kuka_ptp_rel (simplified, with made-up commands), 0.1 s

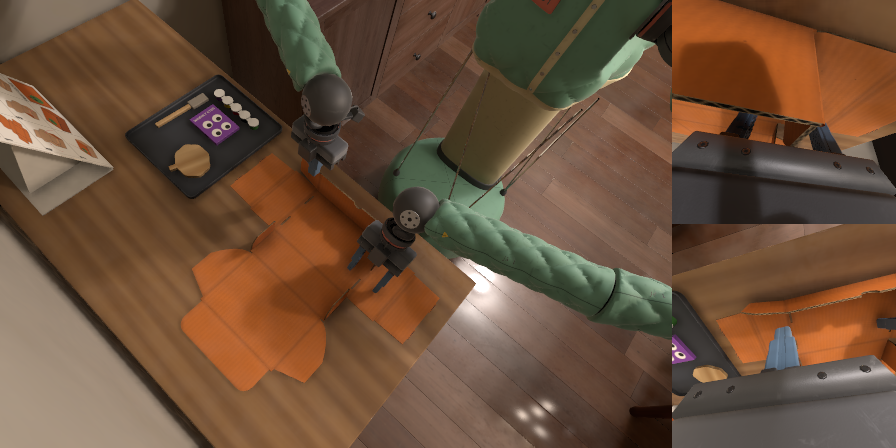R joints 97 47 -109 117 84 -74 70, 691 -182 107, 6 0 -100, 0 100 0, 0. L joints 74 35 -94 111 44 -77 82, 765 52 18, 47 0 -88, 0 100 0, 64. Torso joints 621. Base. Camera 1078 120 866, -38 -21 -90, -67 74 11

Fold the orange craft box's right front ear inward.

R: PTP_REL {A1 -0.19, A2 2.05, A3 -0.86, A4 3.52, A5 -4.98, A6 0.77, A7 2.67}
R: GRIP(0.3)
L: PTP_REL {A1 -0.17, A2 -0.05, A3 -0.10, A4 -0.17, A5 -0.19, A6 0.17, A7 0.02}
SET_torso({t1 2.8})
